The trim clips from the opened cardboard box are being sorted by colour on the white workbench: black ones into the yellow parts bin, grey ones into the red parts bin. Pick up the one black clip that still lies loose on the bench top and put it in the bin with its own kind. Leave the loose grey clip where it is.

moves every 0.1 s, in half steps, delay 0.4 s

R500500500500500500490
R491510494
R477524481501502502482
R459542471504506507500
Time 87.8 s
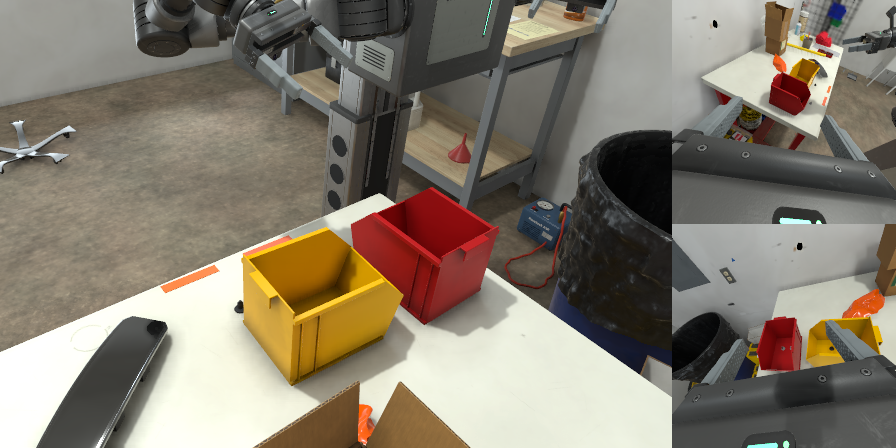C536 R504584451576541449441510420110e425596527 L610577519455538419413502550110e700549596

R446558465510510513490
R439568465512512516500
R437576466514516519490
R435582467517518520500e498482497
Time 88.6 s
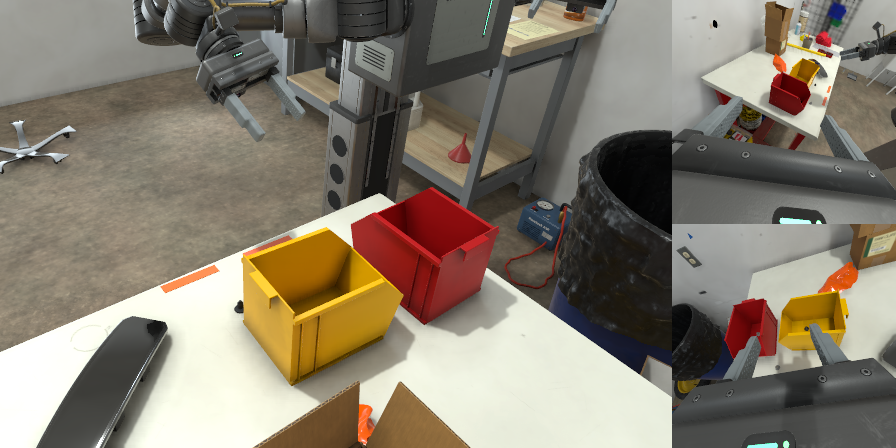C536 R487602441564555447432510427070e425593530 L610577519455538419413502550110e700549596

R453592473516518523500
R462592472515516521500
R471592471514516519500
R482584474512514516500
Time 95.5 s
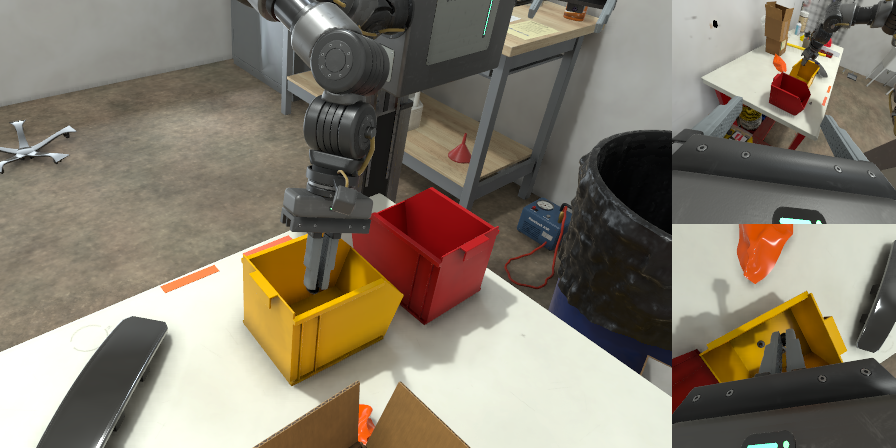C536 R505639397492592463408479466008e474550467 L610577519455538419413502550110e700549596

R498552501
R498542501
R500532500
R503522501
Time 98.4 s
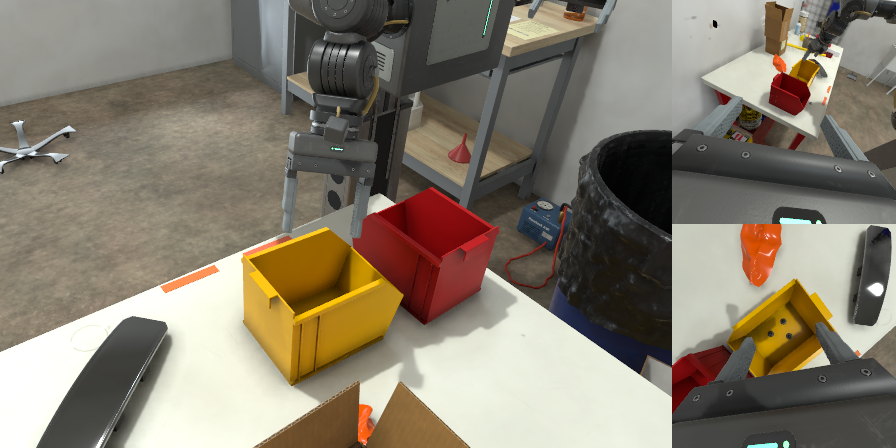C536 R506620407494590456402486484092e465545476 L610577519455538419413502550110e700549596

hold
hold
hold
hold
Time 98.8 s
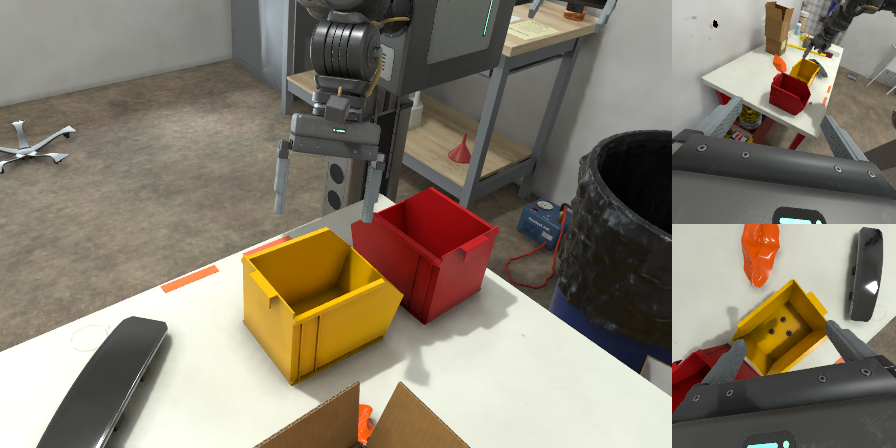C536 R506616409494590456402486486110e465541478 L611577519455538419413501550110e700549596

hold
hold
hold
hold
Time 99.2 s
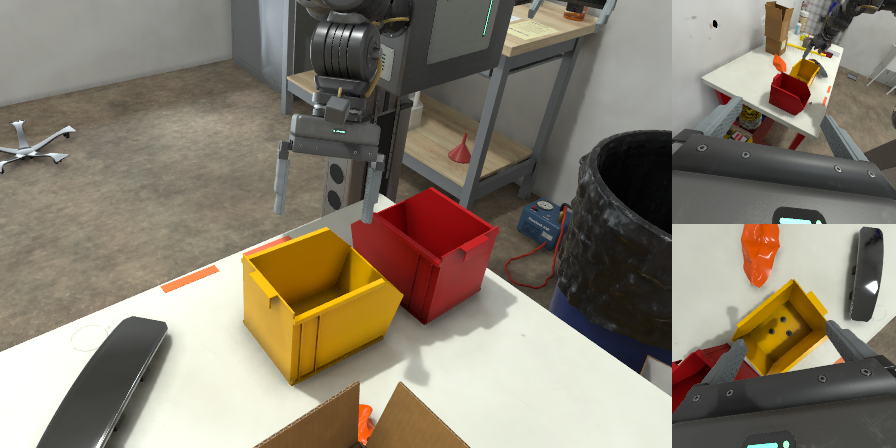C536 R506616409494590457402486486110e466541478 L610577519455538419413502550110e700549596

hold
hold
hold
hold
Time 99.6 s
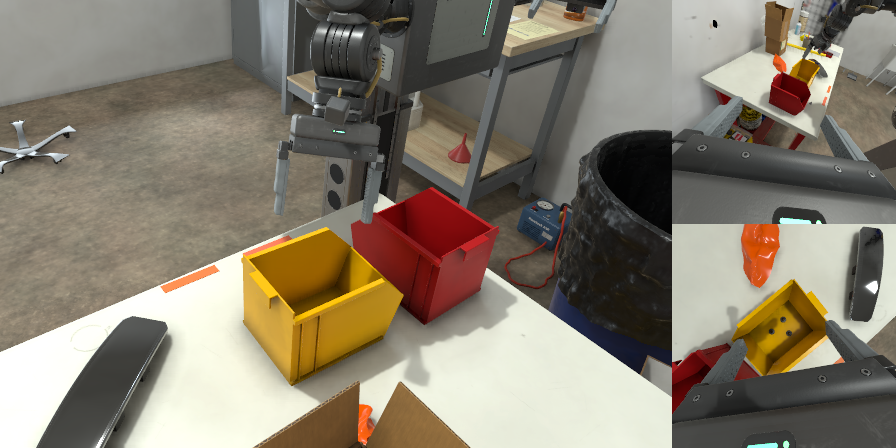C536 R506616409494590457402486486110e466541478 L610577519455538419413502550110e700549596

hold
hold
hold
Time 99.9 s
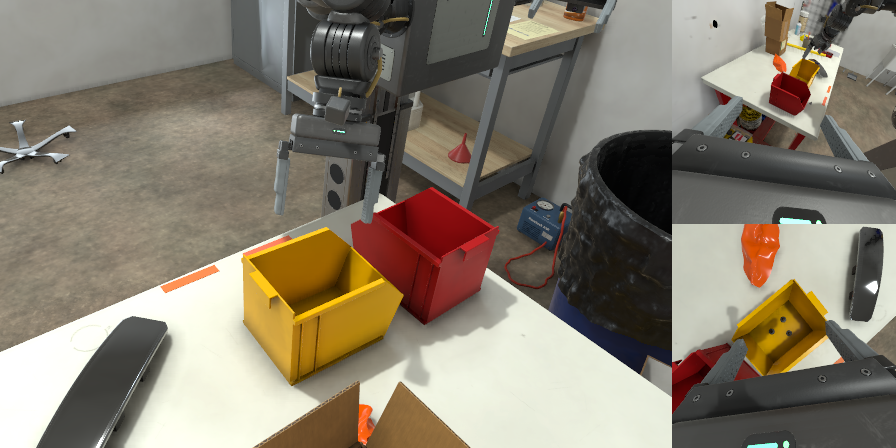C536 R506616409494590457402486486110e466541478 L610577519455538419413502550110e700549596

hold
hold
R500500500
done
